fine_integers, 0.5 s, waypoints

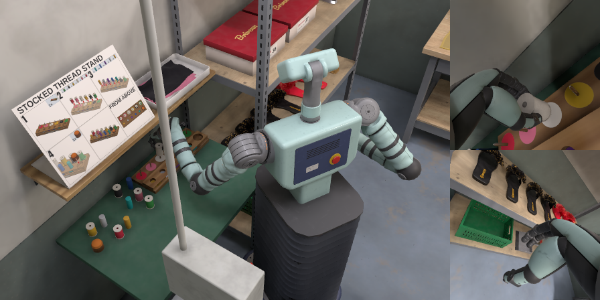R 223 -300 9, 0 0 -100, 100 1 0, 55, tips 13 5 105, 18 73 105, 3 73 106. L 537 418 93, 0 0 -100, -82 -57 0, 28, tips 13 -17 104, 17 -58 105, 4 -58 106. Base. Camera -938 770 1544, 64 -30 -71, -44 -90 -2
22327,-29954,908,22144,22283,0,5540,1285,529,10467,1782,7325,10543,337,7333,10557,53651,41830,9286,27839,-14507,59,2815,1303,-1745,10441,1731,-5825,10511,375,-5815,10552,0,0,0

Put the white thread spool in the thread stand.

22272,-29977,913,22139,22279,83,5575,1288,508,10465,1776,7397,10536,341,7351,10559,53660,41836,8051,27820,-14412,76,1352,1400,-3075,10184,1685,-4952,10309,409,-5154,10355,9,-19,-4
